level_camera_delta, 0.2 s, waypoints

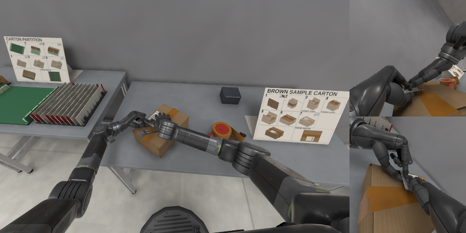R -72 620 442, -3 99 12, -24 -13 96, 30, tips 54 104 75, 27 144 96, 4 155 100, -18 145 97, -40 123 85. L -142 569 468, 84 51 18, -32 73 -60, 0, tips 14 -32 125, 17 -50 125, 6 -44 71, -10 -41 63, -22 -40 57. Base. Head -5 48. Camera 698, 0 75 67, 100 0 0

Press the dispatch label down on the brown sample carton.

R500503498498500499497t502499500i500500500m501494507r500500500l500500500 L500500500500500500517t501508499i497479499m500500502r500500501l500500501 B500500500
